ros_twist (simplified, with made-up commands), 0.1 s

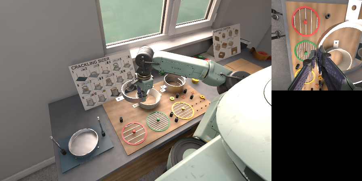R 605 -68 202, 0 -1 -100, 100 5 0, 6. Base. Camera 180 211 736, 64 -35 -69, -48 -88 0

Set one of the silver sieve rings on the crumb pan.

twist: {linear: {x: -0.041, y: 0.230, z: 0.045}, angular: {x: 0.00, y: 0.00, z: 0.00}}
gripper: {position: 0.000}
cmd_vel: {linear: {x: 0.000, y: 0.000}, angular: {z: 0.00}}
